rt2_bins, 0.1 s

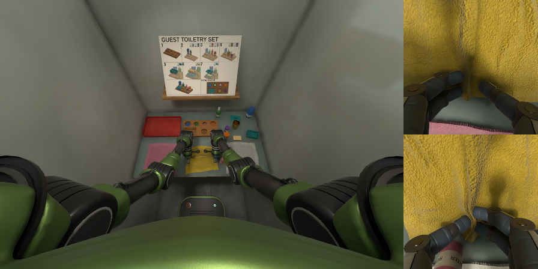R 460 -97 818, 0 0 -100, 100 2 0, 1, tips 0 -8 142, 12 10 144, -12 10 145. L 455 98 823, 2 0 -100, -100 -2 -2, 20, tips 0 19 145, 12 -18 146, -12 -18 146. Base. Head 0 60. Camera 101 0 1808, 49 0 -87, 0 -100 0

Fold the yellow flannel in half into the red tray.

0 128 128 128 128 128 128 255 128 128 128 128 128 128 128 128 128 127 128 128 128 128 128 198 128 129 128 128 127 128 128 127 128 128 128 128 128 128
